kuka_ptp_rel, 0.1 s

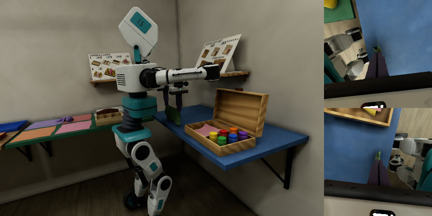R joints 93 46 -90 138 -88 87 11, 288 -137 933, 0 5 -100, -99 16 1, 2. L joints 111 31 -109 126 -79 70 -9, 323 82 933, -2 -6 -100, 99 -15 -1, 2. Torso joints 355. Base. Camera -408 -1080 1234, 49 84 -23, 85 -52 -8

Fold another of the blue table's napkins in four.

R: PTP_REL {A1 -0.80, A2 0.06, A3 -0.64, A4 -0.94, A5 -1.21, A6 -0.42, A7 -0.99}
R: GRIP(0.4)
L: PTP_REL {A1 -0.89, A2 -0.31, A3 -0.53, A4 -1.03, A5 -0.86, A6 -0.38, A7 -0.59}
L: GRIP(1.2)
